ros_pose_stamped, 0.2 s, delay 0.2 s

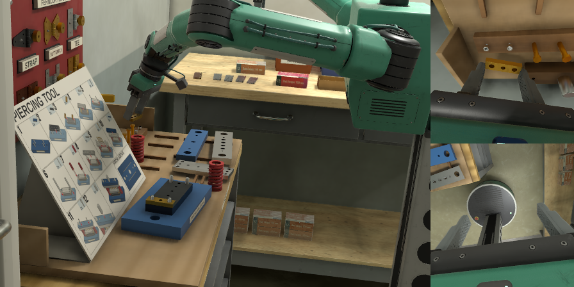R 408 -204 341, 0 1 -100, 0 -100 -1, 110. L 714 25 92, 37 -8 -93, 22 98 0, 55. Base. Camera 253 1670 566, 13 -94 -31, -99 -16 6
right_pose: {position: {x: 0.4083, y: -0.2042, z: 0.3411}, orientation: {x: -1.000, y: 0.000, z: -0.002, w: 0.004}}
right_gripper: {position: 0.1100}
left_pose: {position: {x: 0.7141, y: 0.0246, z: 0.0920}, orientation: {x: 0.109, y: 0.975, z: -0.019, w: 0.191}}
left_gripper: {position: 0.0546}
base: {forward: 0.0000, left: 0.0000, turn_left: 0.000}

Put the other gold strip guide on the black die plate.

right_pose: {position: {x: 0.4095, y: -0.2034, z: 0.3408}, orientation: {x: -1.000, y: 0.000, z: -0.001, w: 0.003}}
left_pose: {position: {x: 0.6707, y: 0.0677, z: 0.1387}, orientation: {x: 0.226, y: 0.956, z: -0.044, w: 0.185}}
left_gripper: {position: 0.0446}
